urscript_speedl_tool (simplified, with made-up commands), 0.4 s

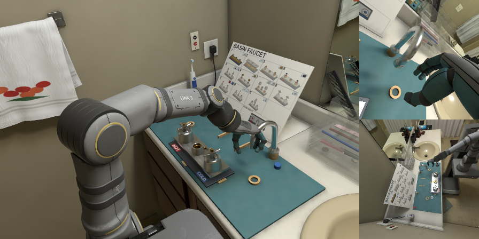R 142 497 580, 3 100 0, 99 -3 10, 37, tips 13 15 104, 20 64 105, 5 65 105. Base. Camera 630, -6 54 84, 99 11 0

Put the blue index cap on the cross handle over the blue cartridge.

speedl(in_tool([0.006, 0.142, 0.075, -0.07, 0.03, -0.65]), a=5)
rq_move(147)
set_thumb([0.000, 0.001, 0.000])
set_index([0.000, -0.003, 0.000])
set_middle([0.000, -0.001, 0.000])
set_base([0.000, 0.000, 0.000])
